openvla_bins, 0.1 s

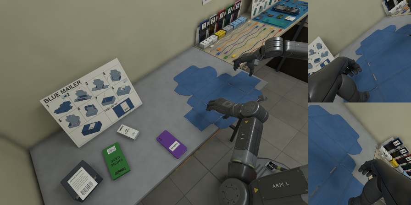R 515 -182 980, 24 59 77, -63 -51 58, 74, tips 15 2 125, 21 91 125, 4 91 125, -12 91 122, -28 92 108. L 322 46 842, 2 45 89, 62 69 -37, 56, tips 15 -11 125, 21 -81 125, 4 -82 125, -12 -82 122, -28 -89 109. Base. Camera 1575, -14 -63 -76

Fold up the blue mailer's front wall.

124 129 126 123 118 120 179 128 128 128 128 128 128 128 128 128 128 128 128 128 128 128 144 128 127 138 121 131 99 128 126 128 128 130 128 128 130 128 128 131 128 128 131 128 128 128 128
